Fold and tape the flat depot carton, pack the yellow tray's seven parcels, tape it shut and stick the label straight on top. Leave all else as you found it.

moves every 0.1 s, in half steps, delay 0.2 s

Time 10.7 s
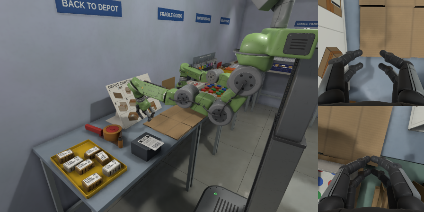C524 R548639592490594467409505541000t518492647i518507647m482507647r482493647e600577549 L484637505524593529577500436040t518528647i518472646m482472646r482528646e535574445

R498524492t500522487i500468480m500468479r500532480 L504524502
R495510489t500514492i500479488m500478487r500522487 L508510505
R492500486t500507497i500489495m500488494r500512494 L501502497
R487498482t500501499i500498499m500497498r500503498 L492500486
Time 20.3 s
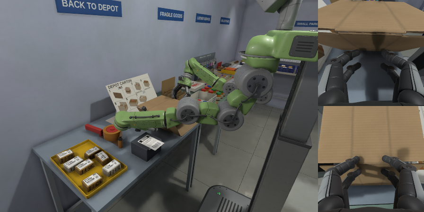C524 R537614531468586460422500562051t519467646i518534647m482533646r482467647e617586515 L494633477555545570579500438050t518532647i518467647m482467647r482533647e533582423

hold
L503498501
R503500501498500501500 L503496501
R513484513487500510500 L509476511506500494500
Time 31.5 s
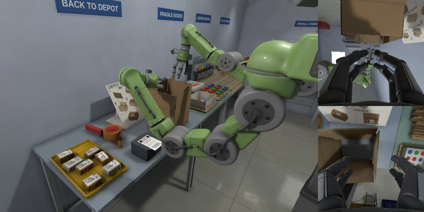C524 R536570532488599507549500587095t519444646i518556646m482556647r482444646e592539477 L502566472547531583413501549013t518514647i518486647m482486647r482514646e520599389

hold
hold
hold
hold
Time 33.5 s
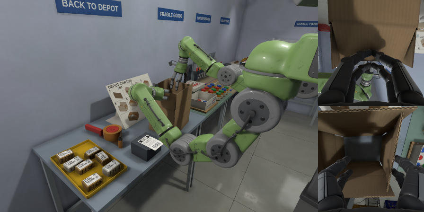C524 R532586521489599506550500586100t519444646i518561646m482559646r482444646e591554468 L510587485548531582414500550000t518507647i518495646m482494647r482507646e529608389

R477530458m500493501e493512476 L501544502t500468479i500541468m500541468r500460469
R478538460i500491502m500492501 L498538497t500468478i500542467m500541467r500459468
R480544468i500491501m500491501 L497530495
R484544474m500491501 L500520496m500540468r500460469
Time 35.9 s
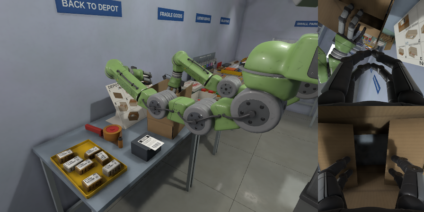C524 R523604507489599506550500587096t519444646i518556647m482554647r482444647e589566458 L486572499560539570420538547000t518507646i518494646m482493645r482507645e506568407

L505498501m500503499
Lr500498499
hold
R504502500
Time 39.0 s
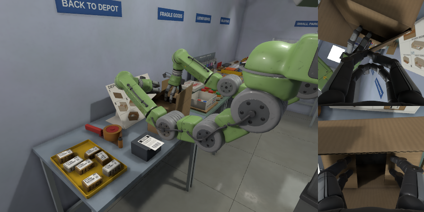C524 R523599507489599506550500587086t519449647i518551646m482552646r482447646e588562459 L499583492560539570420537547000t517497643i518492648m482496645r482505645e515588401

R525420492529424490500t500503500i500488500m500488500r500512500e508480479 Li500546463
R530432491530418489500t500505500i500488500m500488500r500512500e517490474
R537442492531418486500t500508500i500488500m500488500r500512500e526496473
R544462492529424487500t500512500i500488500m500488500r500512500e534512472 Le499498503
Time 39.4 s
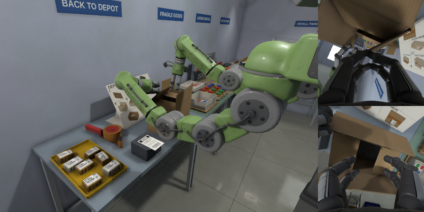C524 R527581506490598517512484598063t519457646i518536646m482536646r482463646e589555455 L498583492560539570420537548000t517497642i518491649m482496645r482505645e515588401

R551488492526432489500t500512500i500488500m500488500r500512500e544532473 Le501496502
R558506495523438488500t500512500i500489500m500489500r500512500
R561512496522440489500t500512500i500495500m500495500r500505500
R558512495520444490500t500512500i500495500m500496500r500505500
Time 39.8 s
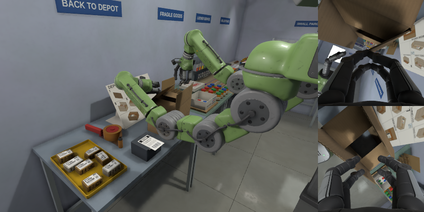C524 R535573505485594532457465583037t519469647i518522647m482522647r482477646e597558449 L498583492560539570420537548000t517497642i518491649m482496645r482505645e515587401

R551512495518452491500t500503499i500494498m500494498r500506498
R536508497513466494500t500511496i500479492m500479492r500521492e521542496 Le501498502
R518506499505484497500t500502500i500499500m500499500r500501500
Rt500509498i500492497m500492497r500508497
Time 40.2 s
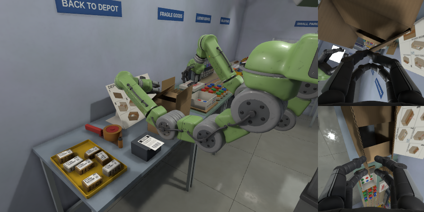C524 R547574504476589538426458552016t519482646i518515646m482515646r482485646e607570445 L499583492560539570420537548000t517497642i518491649m482496645r482505645e515587401

Rt500497502i500510504m500508503r500492503
Rt500498502
hold
hold
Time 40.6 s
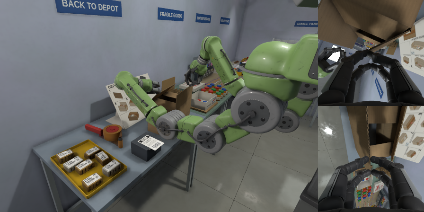C524 R549575504475589539422458546001t519489645i518506644m482508644r482493644e608573445 L499583492560539570420537548000t517497642i518491649m482496645r482505645e515587400

R501500502
hold
R500500500
hold
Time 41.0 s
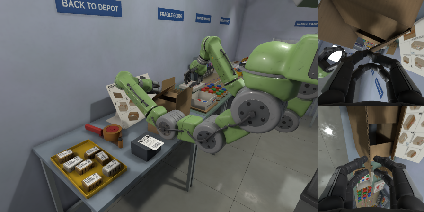C524 R548575504475589539422458546013t519485647i518514646m482514646r482486646e608573445 L499583492560539570420537548000t517497642i518491649m482496645r482505645e515587400

R502498499
Rt500504499i500497500m500498500r500502500 Le506490499
R504504502500498500500t500506499i500495500m500495500r500504500
R503510505t500506500r500505500
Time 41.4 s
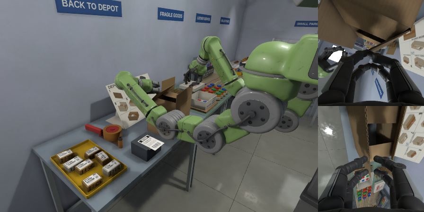C524 R548575504475589539422458546013t519485647i518514646m482514646r482486646e608573445 L499583492560539570420537548000t517497642i518491649m482496645r482505645e515587400

R503514505t500504500i500495500m500495500r500505500
R502510503t500504500i500495500m500495500r500505500
R503510501t500504500i500495500m500495500r500505500
R502510499t500501500i500499500m500499500r500501500
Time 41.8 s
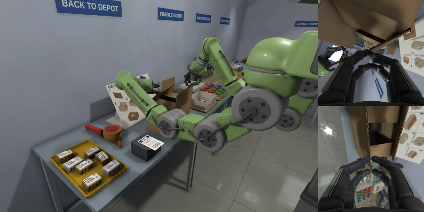C524 R548577505475589538421458545000t519492646i518509647m482509647r482491647e608574445 L499583492560539570420537548000t517497642i518491649m482496645r482505645e515585400

R500510500t500509496i500487494m500488494r500512494
R497512502t500505498i500493497m500494497r500506497
R488510507t500506497i500491496m500491496r500509496
R478510513t500505498m500492497r500508497
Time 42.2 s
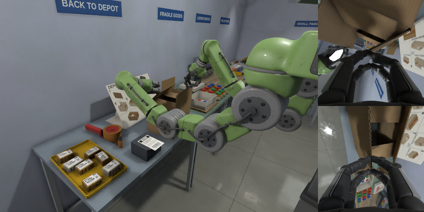C524 R548579505475589539421458545000t519495646i518506646m482506646r482494646e608575445 L499583492560539570420537548000t517497642i518491649m482496645r482505645e515585400

R469514519
R466516521
R468522520
R466526518t500505498
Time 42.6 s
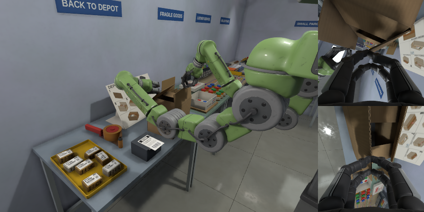C524 R543580508475589538421458545000t518496646i518505646m482506646r482494646e606575447 L498583491560539570420537547000t517497642i518491649m482496645r482505645e515585400

R468530517
R470532516 L508506502
R473532514 L517512497500498500500
R478532511 L528520492
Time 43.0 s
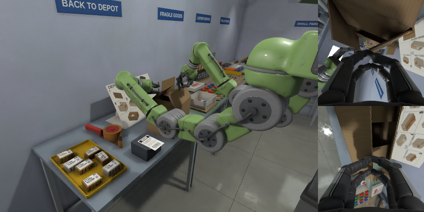C524 R537584512474589538422458545000t518497645i518507647m482506646r482494646e601574450 L498583491560539570420537547000t517497642i518491649m482496645r482505645e515585400

R482528509 L530522491499498498500
R486524508i500489495m500491496r500509496 L524518493
R493514504t501505498i500487495m500490496r500510496 L514514496500500500500r500461470
R497508502t501506498i500486494m500488495r500512495 L508508498
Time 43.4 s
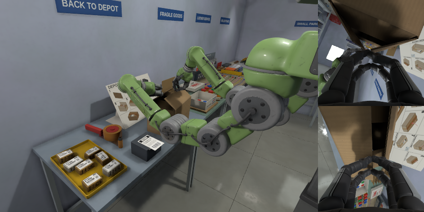C524 R532589515475589538421458545000t518497645i518507647m482506646r482494646e599576451 L502586490559539571420537546000t517497642i518491649m482496645r482505645e519590398

Rt500507497i500484493m500487494r500513494
Rt500509496i500483492m500486493r500514493
Ri500482491m500485492r500515492
R502504499t501510495i500481491m500484492r500516492 Lt501479486i500546464m500539470r500462471
Rt501511495i500480490m500482491r500518491 L501500502t501494495i500530479m500523484r500477485
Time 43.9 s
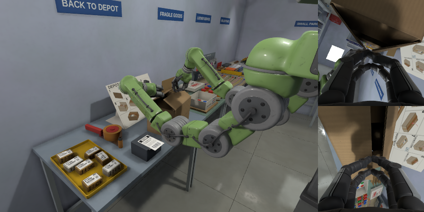C524 R531590515474589538421458545000t518496646i518507647m482505646r482494646e598576452 L503587489559539571419537546000t517497642i518491649m482496645r482505645e520592397

Rt501509496i500483492m500486493r500514493 L499496505t501526504i500493497m500487500r500513501
Rt500501499i500494497m500496498r500504498 L499498505t501544505i500464499m500460502r500540502
Rt500511494i500478488m500481490r500519490 L499504503t501548504i500460500m500458502r500543502
Rt500514492i500475485m500478487r500522487 L502506499t501537500i500468500r500532501
Rt500516492i500474485m500476487r500524487 L507504496t502523498i500486499
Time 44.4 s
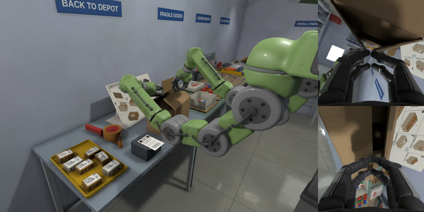C524 R531590515474589539422458545000t518496646i518507647m482506646r482494646e598576451 L503586490559539571420537546017t517517645i518484647m482484646r482516646e519591398

Ri500473485m500476486r500524486 L513504494501500506500t502514499r500504500
Rt500517491i500472484m500475485r500525485 L516504492505500511500t502506500i500499500m500499500
Rt500517490i500471482m500474484r500526484 L522508489512500521500t501500501
Rt500518489i500470481m500473483r500527483 L525512487518500529500t501496501i500501499
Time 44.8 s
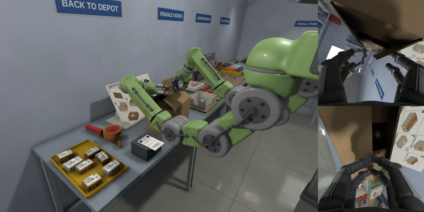C524 R531590515474589538422458545000t518497645i518507647m482505646r482495646e598576451 L504587490558540571419535547087t518555645i518453647m482453647r482547647e520592397

Rt501519489i500469480m500472482r500528482 L523516488520500537500t501491501m500501500r500499499
Ri500468479m500471481r500529481 L520518490520500537500t501489502r500499500
Rt501520488i500467478m500470480r500530480 L513512494513500522500t500488502r500499500
Rt500521487i500466477m500469479r500531479 Lt500488501
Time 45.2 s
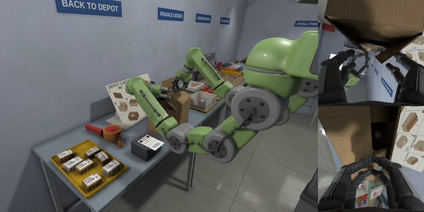C524 R531590515474589538421458545000t518497645i518506647m482505646r482495646e598576451 L507589487549542576414512549088t519558645i518454647m482453647r482547647e526599393

Rt500522487i500465476m500468478r500532478 L505502501500502500500i500509500m500508500r500492500
Rt500522486i500464475m500467477r500533477 Lt499485500i500519499m500518499r500482499
Rt501523485i500463474m500466476r500534476 Lt499480499i500527497m500525497r500475497
Rt501524485i500462473m500465475r500535475 Lt500485500i500519498m500513498r500486498
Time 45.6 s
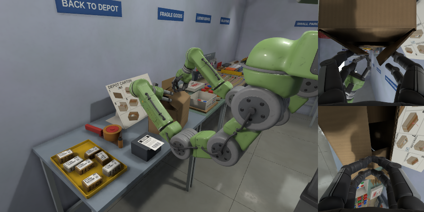C524 R531590515475589538421458545000t518497645i518506647m482505646r482495645e598577451 L508590487544542579413500549083t519552646i518453646m482455647r482545647e529602391

Rt500524484i500461472m500464474r500536474 Lt500485499i500516498m500507499r500493499
Rt500525484i500460471m500463473r500537473 Lt500490499i500509499m500499500r500501500
Rt500522485i500463473m500466475r500534475 Lt500492499i500507499m500497501r500503501
Rt500516490i500471482m500474484r500526484 Lt500495500i500504500m500495501r500505501
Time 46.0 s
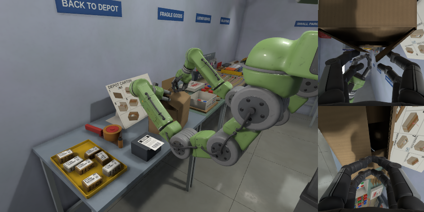C524 R531591515475589538421458545000t518497645i518506647m482505646r482495645e598577451 L508590487545542579413500550060t518542647i518466646m482475645r482525645e529602391

R506492499t500511492i500476485m500479487r500520487 L508508498498496501500t501497500i500502500m500493501r500507501
R512478497t500494498i500497495m500499496r500501496 L519516493498486501500i500501500m500494501r500506501
R517466497t500474502i500524501m500525501r500475501 L524522493500484500500t501498500i500500501m500495501r500505501
R519460496t500468502i500536502m500536502r500464502 L516530495500490500500i500499501
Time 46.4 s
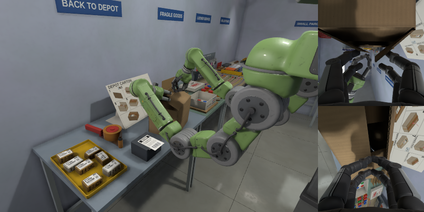C524 R531590515475589538421458545000t518496645i518506647m482505646r482495646e599576451 L509590487544542579413500549059t518541647i518467646m482471646r482529646e529602391

R517456497t500471501r500468502 L508536498m500498500r500502500
R515452498t500485500i500517500m500517500r500483500 L502538499i500498500m500498500r500502500
R512450500t500495500 L500538500t501504500i500488500m500490500r500511500
R509452499i500501499r500499500e495470508 L500532500
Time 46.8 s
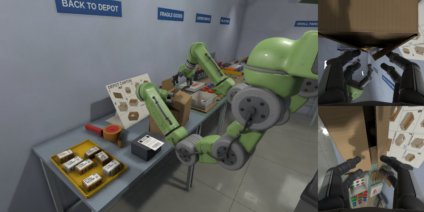C524 R535582514474589539421458545053t518465646i518534648m482534647r482465647e599572452 L512593486538541583409499542057t518541647i518468646m482466646r482534647e534607388

R506456499t500501500e492476510 L502516499i500488501m500492500
R504460500i500499500m500499500r500501500e492472507 L502490499e498500501
R502468499 L500460500
Ri500499500 L500434500
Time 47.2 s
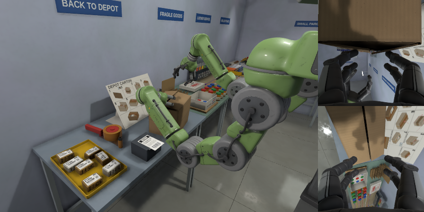C524 R537572514475589538421458545063t518460646i518540647m482540647r482460647e599566453 L511596486538541583409499542065t518542646i518461646m482457647r482543647e535608387

R502494499r500501500 L502418499
Rt500501500m500499500r500501500 L503416498t500492500i500513500m500511500r500489500
Ri500499500 L504430500t500499500i500501500m500499500r500501500
Rr500501500 L504464500t500502500i500497500m500496500r500504500
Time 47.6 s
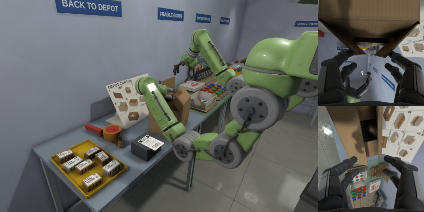C524 R537568514475589538421458545062t518461646i518539647m482539647r482461647e598563453 L511584486538542582409500542076t519546647i518454647m482456646r482544647e531603390

L503488498
Lm500497500
Lt500501500m500499500r500501500
L502500499
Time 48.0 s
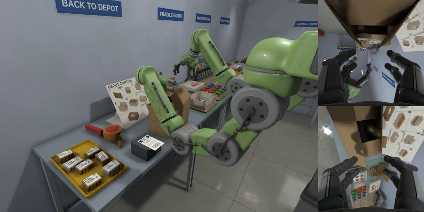C524 R537568514475589538421458545061t518461646i518538647m482539647r482461647e598563453 L511575486538542582409500542074t519545647i518455647m482455647r482545647e529599393

L502498496
L495498480500506500500
L484498458497512499500
L471500433496518498500
L464500414498522497500
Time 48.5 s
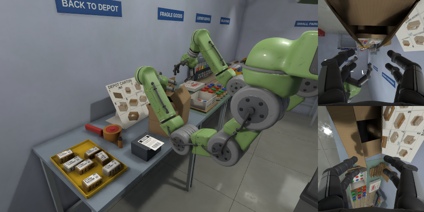C524 R537568514475589538421458545061t518461646i518538647m482539647r482462647e598563453 L511575484539542582410500544076t519546647i518454647m482454647r482546647e528599392

L461500405500524500500
L461500405501524502500
L469500423503520501500
L478500445503516501500
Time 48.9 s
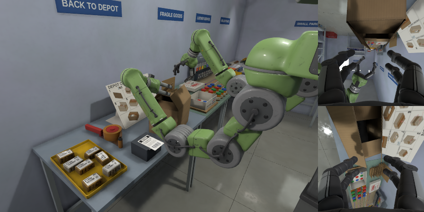C524 R537568514475589538421458545061t518461646i518538647m482539647r482462647e598563453 L504575468551543574417502556076t519546647i518454647m482454647r482546647e522596386

L490500471
L498498489
hold
hold
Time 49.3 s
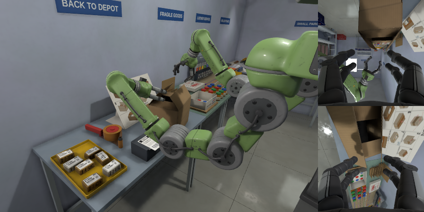C524 R537568514475589538421458545061t518461646i518538647m482539647r482462647e598563453 L498576455559542569424500565076t519546647i518454647m482454647r482546647e518593382

hold
hold
B501501502
B506503511
B513507523
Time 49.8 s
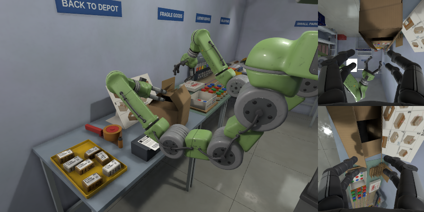C524 R537568514475589538421458545061t518461646i518538647m482539647r482462647e598563453 L498576455559542569424500565076t519546647i518454647m482454647r482546647e518593382

B521511537
B528514548
B533517558
B538521566
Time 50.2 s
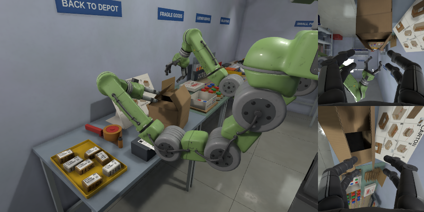C524 R520568510471589536418458539061t518461646i518538647m482539647r482462647e588563454 L486575448553542574419500559076t519546647i518454647m482454647r482546647e512593378

B540523572
B542524576
B542524578
B542524576
